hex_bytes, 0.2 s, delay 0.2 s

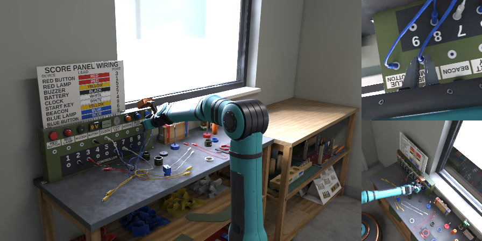R -191 510 1567, -60 54 58, -70 0 -72, 11. Camera 1508, 0 28 96, 100 -1 0

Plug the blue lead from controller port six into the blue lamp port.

7E87F282B800800800FFF
